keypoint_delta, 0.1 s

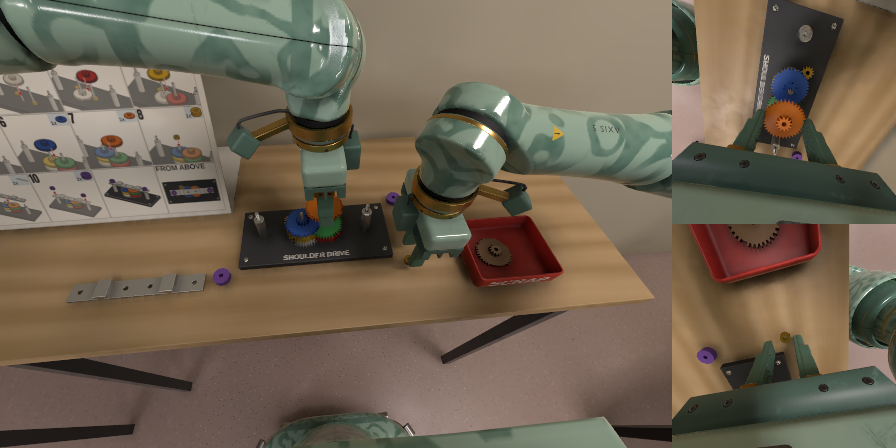R 120 368 209, -1 100 0, 9 0 -100, 28. L -17 313 258, 0 100 1, -10 -1 100, 52. Base. Camera 404, 0 82 57, 100 0 0

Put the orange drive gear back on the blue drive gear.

R500500500 L500503501501499490499499508 B500500500
